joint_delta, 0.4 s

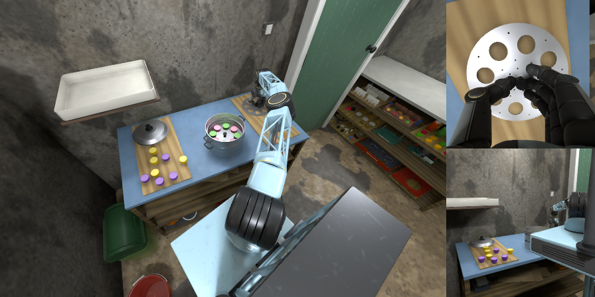R joints 62 89 60 33 -67 63 88, 727 -742 40, 14 -16 -98, -50 -87 7, 17, tips 0 -20 175, 30 18 177, 0 21 178, -30 19 177. Torso joints 552. Camera -1 157 925, 48 -37 -80, -61 -79 0

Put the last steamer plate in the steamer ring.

R535450503596493503551483t500504499i500498500m500494498r500497500
